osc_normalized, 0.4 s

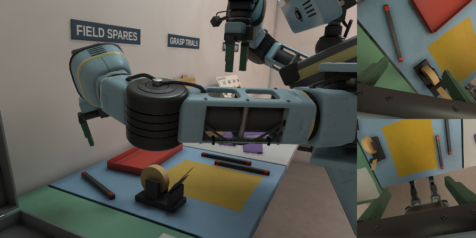R 365 -8 1167, 0 0 -100, 0 -100 0, 110. L 606 252 982, 0 -36 -93, -69 -67 26, 110. Base. Camera 77 844 1199, 48 -85 -21, -87 -49 4

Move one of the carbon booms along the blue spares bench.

[0.000, 0.000, 0.000, 0.000, 0.000, 0.000, -1.00, 0.104, -0.081, 0.078, 0.273, -0.089, -0.169, -1.00, 0.000, 0.000, 0.000]
